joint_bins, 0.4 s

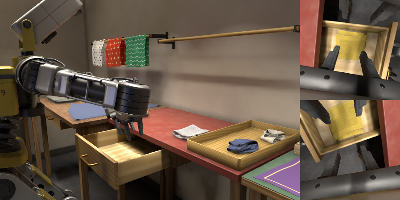R joints 73 56 -83 126 69 -80 -19, 386 -172 812, 20 11 -97, 98 -1 20, 47. L joints 75 13 -88 104 64 -72 -1, 390 -90 811, 19 -34 -92, -98 1 -21, 48. Torso joints 318. Base. Camera -69 -1004 1130, 53 83 -18, 84 -54 -2

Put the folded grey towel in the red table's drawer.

128 128 128 128 128 128 128 110 128 128 128 127 128 128 127 112 128 128 128 109
